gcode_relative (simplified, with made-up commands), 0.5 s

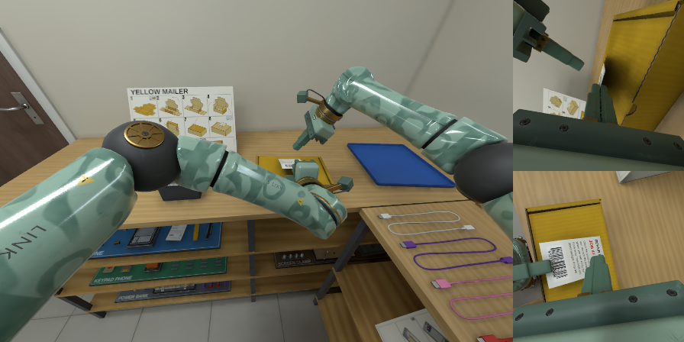R 698 -132 145, 23 45 -86, 97 -3 24, 0. L 614 -116 115, 97 -1 -24, -24 0 -97, 0. Base. Head 0 37. Camera 207 0 415, 80 0 -60, 0 -100 0

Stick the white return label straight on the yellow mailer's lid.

T1 G91 G1 X1.3 Y10.7 Z-46.2 A0.0 B0.2 C0.5 S0.0
T2 G91 G1 X-3.2 Y0.0 Z-14.7 A0.0 B0.0 C0.0 S0.2
